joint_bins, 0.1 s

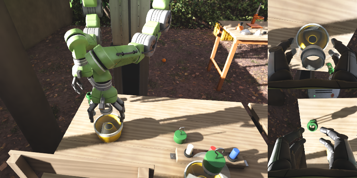R joints -7 -38 66 84 120 148 37, 379 -163 952, 0 0 -100, 0 100 0, 42, tips 18 -29 147, 18 29 146, -18 29 146, -18 -29 146. L joints -25 21 32 54 130 135 -110, 550 -20 957, 1 0 -100, 10 -99 1, 100, tips 19 59 148, 18 -57 147, -18 -56 147, -18 58 146. Torso joints 796. Base. Camera 1006 135 1447, -80 -8 -60, -10 100 -1

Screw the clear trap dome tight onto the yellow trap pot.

128 128 128 128 128 128 128 85 128 128 128 128 128 128 128 128 128 128 128 128 129 127 130 125 130 128 110 172 128 128 128 128 128 128 128 128 128 128 128 128 128 128 128 128
